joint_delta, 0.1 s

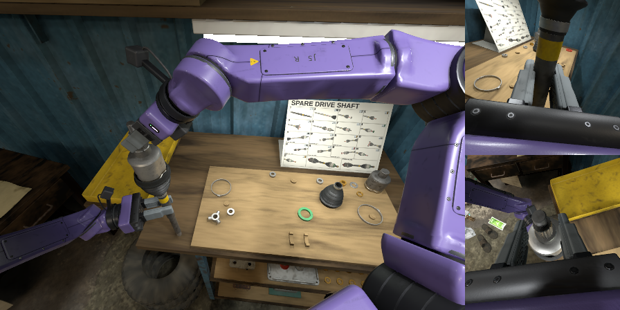R joints 140 39 67 114 102 46 8, 489 13 450, 46 60 -66, 80 -60 1, 44. L joints 92 33 48 83 55 -74 64, 492 11 191, -16 -99 1, -99 16 0, 25. Torso joints 835. Base. Head -23 45. Camera 125 -32 714, 65 -28 -71, -40 -92 0

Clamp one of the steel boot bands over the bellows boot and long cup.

R544583505556507537486540 L501499499500499503498490 B500500500 E500500
